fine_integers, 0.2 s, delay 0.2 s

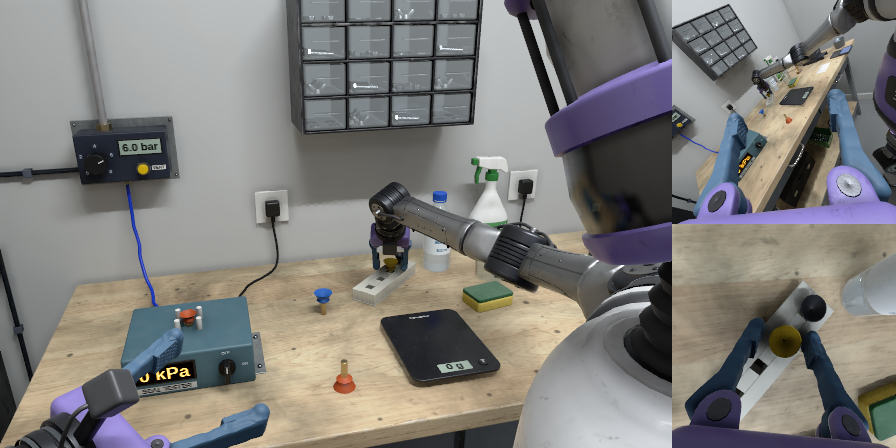R 601 -700 53, 20 -43 -88, -90 -43 1, 49. L 385 87 306, -8 -99 -7, -96 10 -28, 100. Camera 74 360 608, 50 -78 -36, -84 -54 -2
60126,-69962,5304,23837,-14984,5868,4886,38474,8684,30629,10352,-15011,13165,10000

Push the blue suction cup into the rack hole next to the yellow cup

60385,-68692,9161,24000,-14781,5901,4886,38492,8665,30623,10353,-15011,13162,10000
